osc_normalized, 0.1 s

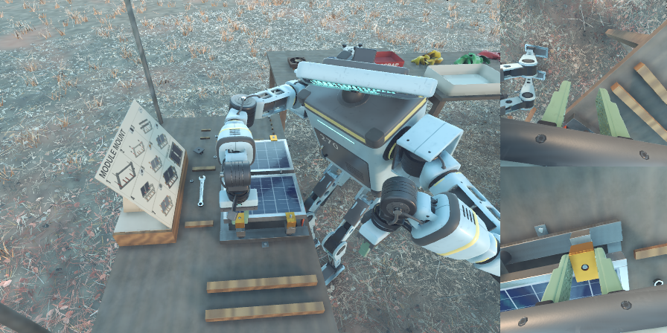R 582 18 927, 0 1 -100, 86 -51 0, 29. L 365 331 988, 1 0 -100, 100 1 1, 34. Base. Camera 840 460 1643, -41 -60 -69, -82 57 0

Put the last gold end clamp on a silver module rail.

[0.000, 0.001, -0.019, 0.000, 0.000, 0.000, 1.00, 0.000, 0.000, 0.000, 0.000, 0.000, 0.000, 0.38, 0.000, 0.000, 0.000]
